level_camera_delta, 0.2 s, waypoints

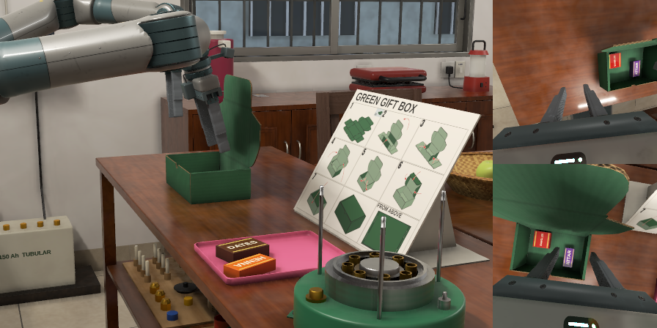R -66 309 1688, 24 97 10, 36 0 -93, 78. L -192 278 1983, 6 99 -16, 34 -17 -92, 44. Camera 439, 0 21 98, 100 0 0

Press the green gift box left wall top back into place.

R530499407499500500508 L509506481512500503497
